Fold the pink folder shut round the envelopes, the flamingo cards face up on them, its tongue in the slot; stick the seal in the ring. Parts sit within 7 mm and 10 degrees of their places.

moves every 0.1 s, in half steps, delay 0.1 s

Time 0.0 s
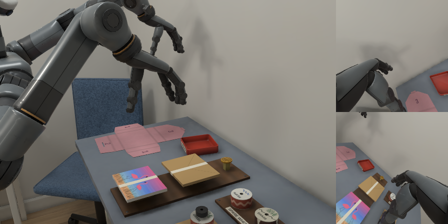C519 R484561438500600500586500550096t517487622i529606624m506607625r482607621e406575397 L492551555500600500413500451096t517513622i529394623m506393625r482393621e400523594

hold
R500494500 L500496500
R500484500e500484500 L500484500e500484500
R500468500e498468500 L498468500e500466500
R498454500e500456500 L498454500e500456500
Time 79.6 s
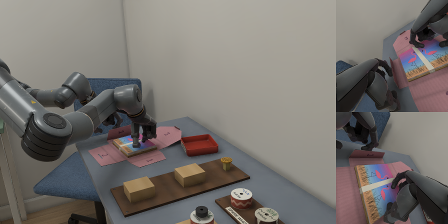C519 R467627522495599490543512590023t517519608i526573609m506544575r487541567e424573423 L431622548494600494426491433024t517482608i526426609m506456575r487460567e341591582

Ri500502502
L498512504
Ri500502502 L492532510
Ri500502502 L488544512
Ri500502502 L492540510
L500522502500502500500i500501499
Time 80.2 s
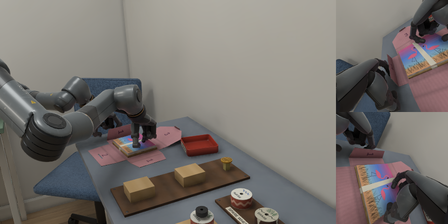C519 R467627522495599489543512590023t517519608i526573609m506544575r487541567e424573423 L429628550494600494426491433024t517482608i526426609m506456575r487460567e337592582

Ri500503502 L508496490500506500500
L513478480500514500500
L519472475500522500500
L523476467500528500500
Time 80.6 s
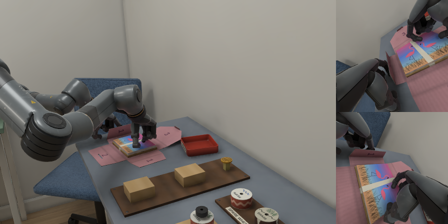C519 R467627522495599489543512590024t517519608i526574608m506544575r487541567e424573423 L431627548494600495422492439023t517482608i526427608m506456575r487460567e339591583

L527484461500534500500i500499501e526480507
L527488461500538502500
Ri500503503 L525486469500538502500i500499502
L521486477500538500500
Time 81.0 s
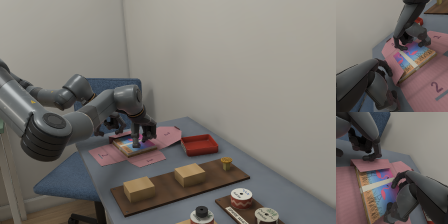C519 R467627522495599489543512590024t517519608i526574608m506544575r487541567e424573423 L436623540492600497409491460024t517482608i526427608m506456575r487460567e344587584

L516490485500536500500i500499501
L512500492498530500500
L508512496498524500500
L506522502500516500500
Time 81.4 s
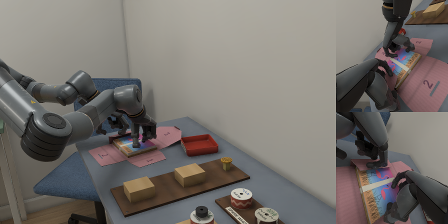C519 R467627522495599489543512590024t517519608i526574609m506544575r487541567e424573423 L439621537492600498402492483024t517482608i526426610m506456575r487460567e345585586

Ri500504503 L504526504500512500500
L500526504500508500500
L496522504
L496514502i500500499
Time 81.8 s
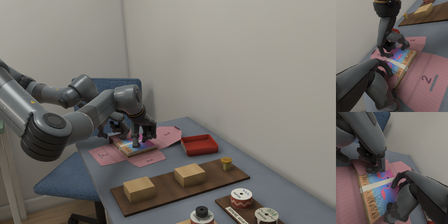C519 R467627521495599489543512590024t517519608i526574609m506544575r487541567e424573423 L439625538492600500401492491024t517482608i526426610m506456575r487460567e344585587

hold
L498512502
Li500501501
R500516496 Li500501502
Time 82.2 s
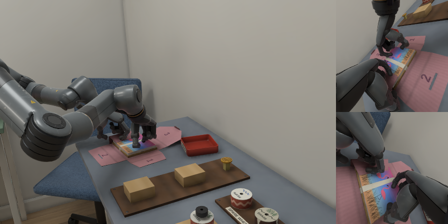C519 R467627521495599489543512590024t517519608i526574609m506544575r487541567e424573423 L439626538493600499401493492024t517482608i527425608m506456575r487460567e343585587

R504504490498494502500i500503504
R509484478504482500500 L498512502
R525476457510474498500 Li500501502
R542482435512468498500i500499499
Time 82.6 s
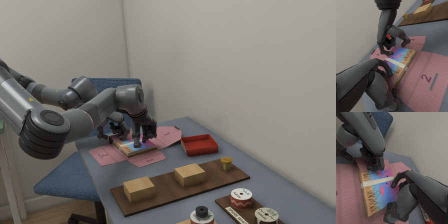C519 R468625518496600492535509593026t517518608i527577612m506544575r487541567e424571420 L439626538493600499401493492024t517482608i526426608m506456575r487460567e343585587

R550496422514466498500i500497497 Li500500503
R548510426516466497500
R536526445514470498500
R519540469512474500500 Li500499503
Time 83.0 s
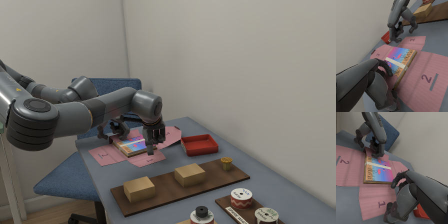C519 R479626503500600504509496600024t517518608i526574610m506544575r487541567e422562411 L439626538493600499401493492024t517482608i526427608m506456575r487460567e343585587

R508542488508480500500
R502536496506486498500
R500522500504492498500
L496514502500500504500i500498503
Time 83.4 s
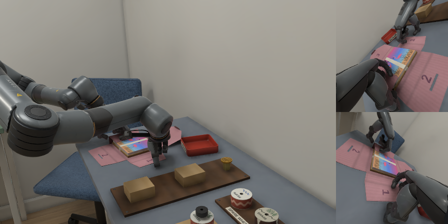C519 R480632501500600509498491600024t518518607i526574609m506544575r487541567e422566413 L439626538493600499401493492024t517482608i526426609m506456575r487460567e343585587

hold
hold
R496512512502496502500 L498514502
R493508520504494502500
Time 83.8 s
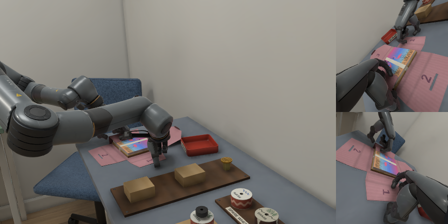C519 R480632502500600509497491600025t517517607i526574609m506544575r487541567e422566414 L439626538493600499401493492024t517482608i526426609m506456575r487460567e343585587

R495502516510496502500
R496494508516498501500
R496482506516500501500 Li500498502
R496470508512500502500t501504500 Li500497502
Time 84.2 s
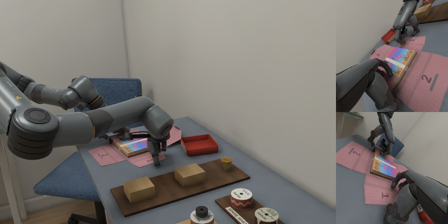C519 R479630503499598518495482598027t516516609i526574609m506544575r487541567e421567413 L439626538493600499401493492023t517482608i526427609m506456575r487460567e343585588

R492464514500500500500
R489464520486500500500t502505499
R487470526474500501500 Li500496503
R483480531466500499500t503505498
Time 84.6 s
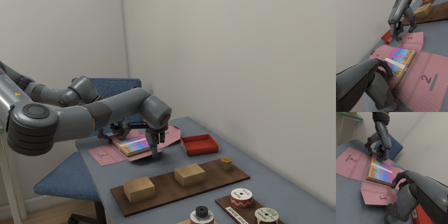C519 R477622506499600510494490599026t516517608i526574609m506544575r487541567e424563413 L439626538493600499401493492023t517482608i526427609m506456575r487460567e343585588

R483490533462502497500t503505498 Li500495503
R483496531462502497500
R483504529464500497500t501502500
R485510526468500497500 Li500495503
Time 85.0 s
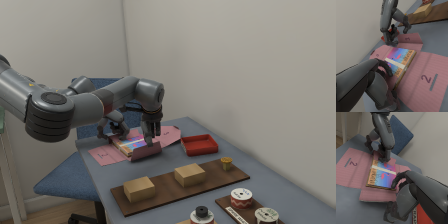C519 R473621512500598482494518598022t518521607i526574609m506544575r487541567e431561422 L439626538493600499401493492023t517482608i526427609m506456575r487460567e343585587

R493512518486500498500
R498514508504500500500t500499500 Li500494503
R502510500510500500500
Rt499499501
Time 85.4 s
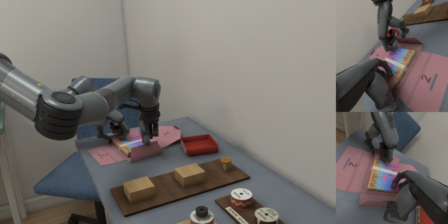C519 R472624514501598479494521598022t518520607i526574609m506544575r487541567e432562424 L439626538493600499401493492024t517482608i526427609m506456575r487460567e343585587

Rt499499501
Rt499499501
Rt499498500i500501499 Li501494503
R502506502512500502500t499492504i500506503
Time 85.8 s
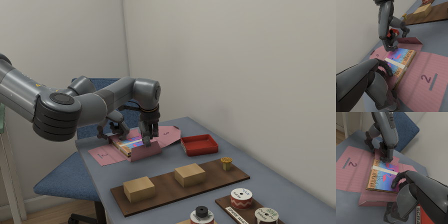C519 R472624514501598480495521598024t517519608i526574609m506544575r487541567e432562424 L439626538493600499401493492024t517482608i526426609m506456575r487460567e343585588

R504510506526502503500t500484511i501512511
R504508506536502503500t500480514i500512515 Li501493503
R504502504538500503500t502481510i501511511
R504502500536500503500t502490504i501510505
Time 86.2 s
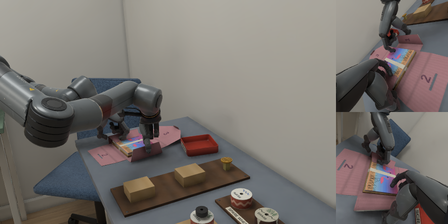C519 R473624515500600503495497600052t517497622i527587624m506544575r487541567e427564418 L439626538493600499401493492024t517482608i527425609m506456575r487460567e343585588

R504500500536500503500t501499501i501510501
R506494498532500501500t500504501i501504500e475512479
R504494498526500501500i500501500
R502494504516498503500t499503500
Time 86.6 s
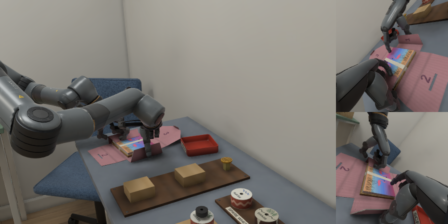C519 R474622516499596526495474596057t518496624i528595625m506544575r487541567e422568414 L439626538493600499401493492024t517482608i527425609m506456575r487460567e343585588

R500496510506498506500
R496492514498496506500
R493486520496494508500
R487484526492492512500
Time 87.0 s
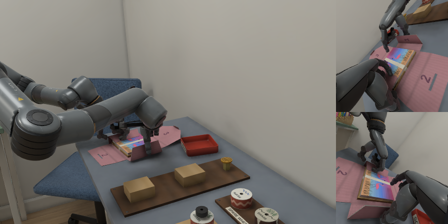C519 R472620518494596528494472596057t517496623i528595625m506544575r487541567e423568416 L439626538493600499401493492024t517482608i527425609m506456575r487460567e343585588

R485484535490488514500t500503501
R479488541489486516500
R477494543489488516500t501504501
R485500531492492512500t501505501 Li500495504
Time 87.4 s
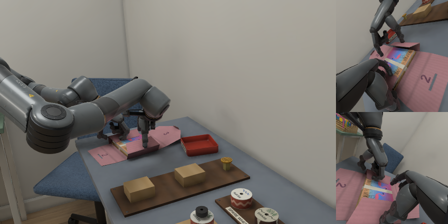C519 R467617526481596519488478597056t516497623i528595625m506544575r487541567e429568424 L439626538493600499401493492024t517482608i527425609m506456575r487460567e343585588

hold
R500502502
hold
Rt501501500
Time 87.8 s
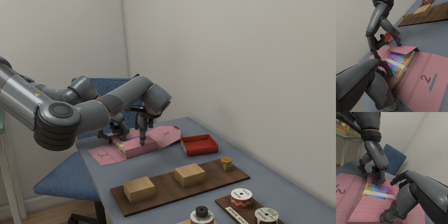C519 R466617527478596518487479597053t517500624i528595625m506544575r487541567e430569426 L439626538493600499401493492024t517482608i526426609m506456575r487460567e343585588

hold
Rt501500500
R502502502 Li500494503
R494496514496498504500t500499500
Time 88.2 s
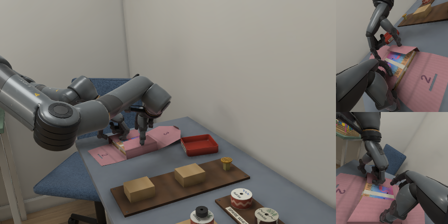C519 R467617527478596518487479597053t517500624i528595625m506544575r487541567e430569426 L439626538493600499401493492024t517482608i526426609m506456575r487460567e343585588

R487490528494496510500
R485488533492494510500
R487492526490494508500
R491502520486496504500 Li501494502
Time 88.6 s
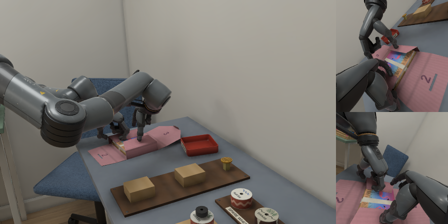C519 R463615532472595513485483597055t517498624i528595625m506544575r487541567e432569431 L439626538493600499401493492024t517482608i526426609m506456575r487460567e343585588

R496518514484498501500t500500499
R498532510480500497500
R498540508478500497500e513494526
R500532506484500497500t500499500
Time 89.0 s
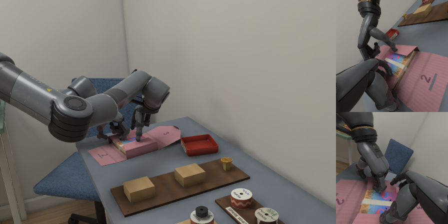C519 R462621535472596497483498599054t517499623i528595625m506544575r487541567e436568438 L439626538493600499401493492024t517482608i527425609m506456575r487460567e343585588

hold
hold
Rt499500501
Li500495503
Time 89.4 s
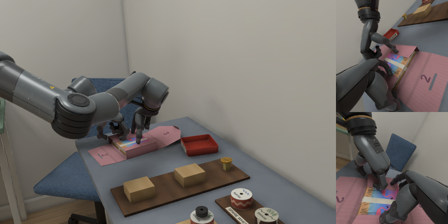C519 R462622535473596495483501599055t517498623i528595625m506544575r487541567e436568439 L439626538493600499401493492024t517482608i527425608m506456575r487460567e343585588

Rt499500500 L498510502
Rt499499500 L488496500500502504500
Rt500505501i500494501m500500499r500500499 L476478497500508504500
Rt500513501i499487501m500500497r500500497 L470474493500524502500i500499502e489484528
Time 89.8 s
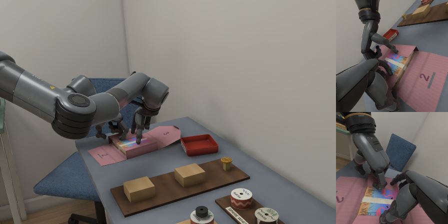C519 R462622535473596495483500599055t517498624i528594625m506544574r487541567e436568439 L436624537492600500400492495027t517482608i527421611m506456575r487460567e342585589

Rt501519501i499481501 L472480489500544502500i500503499
Ri499485500m500500497r500500497 L472490489500556502500i500505498
Rt500505500i500496500m500500497r500500497 L472494487500558502500
Rt499486499i501514499m500499500r500500499 L469498485500558502500i500502499
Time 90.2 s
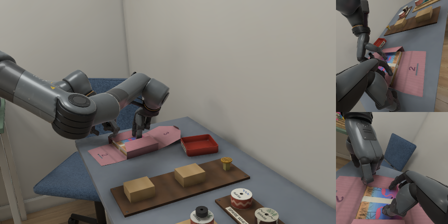C519 R462623535473596495483501599029t518515625i526576626m506544570r487541563e436568439 L430621535492600503405491531025t517482608i527425610m506456575r487460567e339580596

Rt499483498i502522498m500500505r500500504 L467502483500558502500i500501499
Ri502521497m500500505 L467504485500558500500
Rt500494499i501514497 L470508487500558500500
Rr500500501 L476510489500558502500
